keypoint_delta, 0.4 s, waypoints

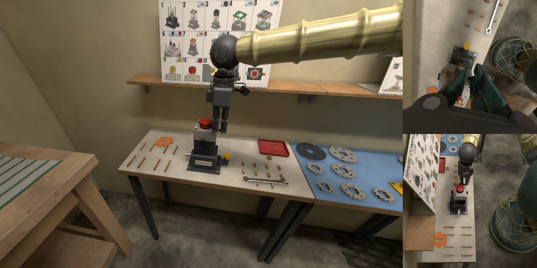R 65 287 462, -1 100 0, -16 0 -99, 12. Camera 509, 0 57 82, 100 0 0

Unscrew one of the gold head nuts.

R502500501499500517499501487
